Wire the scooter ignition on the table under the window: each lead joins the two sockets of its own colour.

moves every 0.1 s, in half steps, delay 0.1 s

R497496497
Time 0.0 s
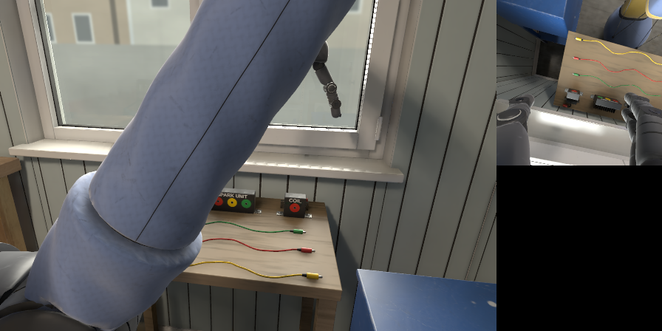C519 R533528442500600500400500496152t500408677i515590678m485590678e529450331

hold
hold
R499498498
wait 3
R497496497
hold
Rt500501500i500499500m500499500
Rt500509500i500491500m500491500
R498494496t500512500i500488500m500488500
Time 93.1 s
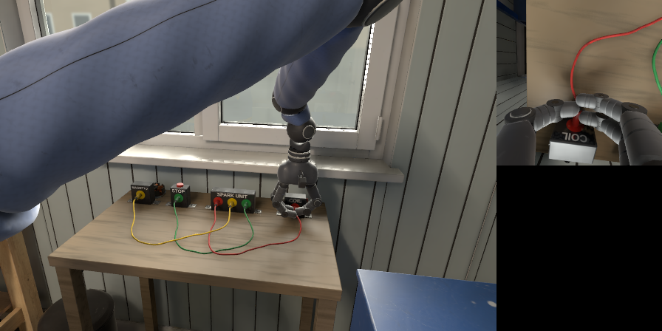C519 R536607453501600506400501505000t500489658i515504659m485510660e528474347

R499496507t500509493i500497496m500491494
R498496501t500498499i500508500m500502498
R499496498t500490500i500516501m500510499
Rt500488501i500517502m500511500
Rt500488502m500510501
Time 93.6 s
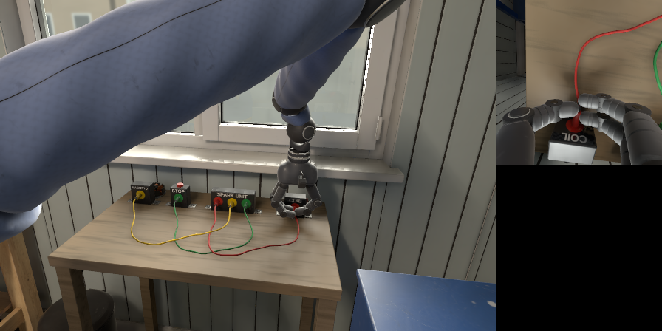C519 R536607453501600506400501504003t500486657i515511658m485513659e528474346

R498494501498500501500t500492502i500505501m500504501
Rt500499500i500501500
hold
Rt500502500
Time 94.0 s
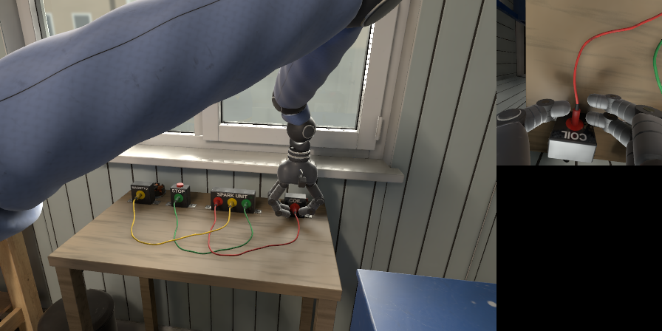C519 R536607453501600506400500504025t500475659i515522660m485522660e528474346

R498496496
R498496496
R498496496
R498496496
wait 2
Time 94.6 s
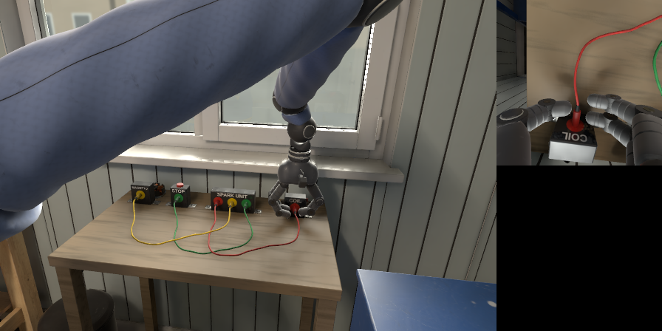C519 R536607453501600506400500504023t500477659i515522660m485522660e528474346

R498478494t500496500i500504500m500504500
R499460492t500487501i500513500m500513500
R497438488t500485507i500520513m500521513
R495426483t500481517i500520518m500520518e487466479
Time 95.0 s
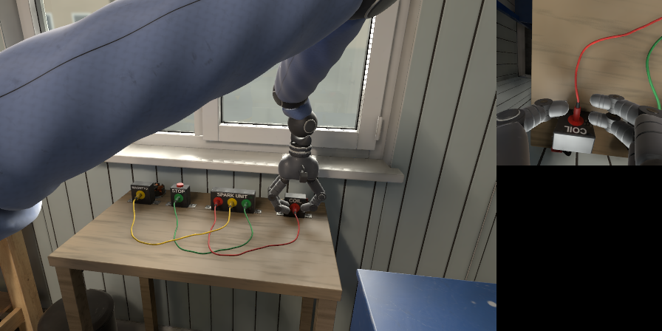C519 R536603452501600506400500504031t500472659i515526660m485526660e528472344

R492412471500502500500e483456470
R491404458498504501500t500493509i500505506m500505506e484454461
R491404441496506500500
R489414431494506500500
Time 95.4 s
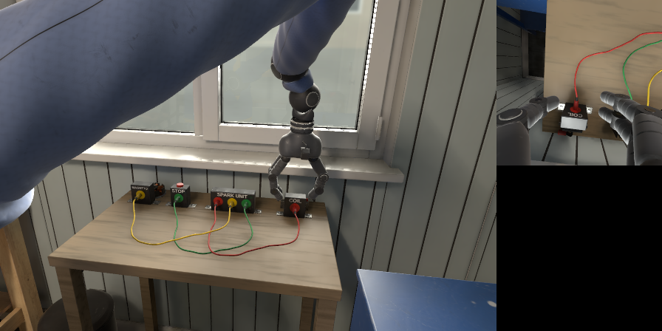C519 R535586446501600506400500506071t500453676i515546678m485547678e525462335

R488426429494506500500t500499499
R488438429494506500500t500499500
R488448436494506502500
R490452444494504502500
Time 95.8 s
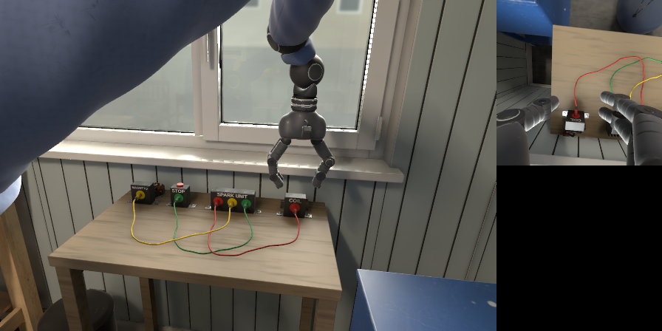C519 R533569430501600503401501511072t500453676i515546678m485547678e522453321

R492460454494504500500
R492468464
R495482478
hold
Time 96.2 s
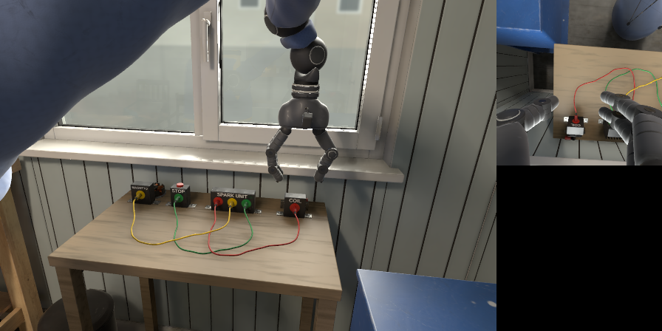C519 R532561421501600500401501513072t500452676i515546678m485547678e520448313

hold
hold
hold
hold
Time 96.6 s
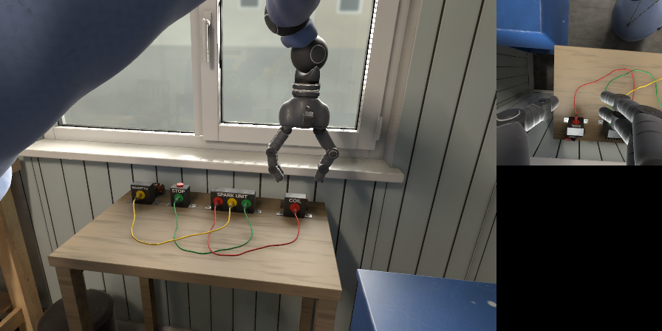C519 R532561420500600500401500513072t500452676i515546678m485547678e520448312

hold
R497496499
hold
hold
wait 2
